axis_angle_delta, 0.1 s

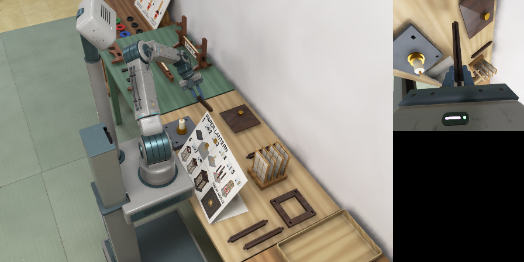R 436 339 210, 24 -57 -78, 83 -30 47, 19. Base. Camera -248 -878 1498, 32 59 -74, 89 -46 2

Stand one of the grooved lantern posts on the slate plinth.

position: -1.4 -2.2 0.1; rotation: -0.42 0.79 0.45 9.9; gripper: 0.0
base: 0.0 0.0 0.0
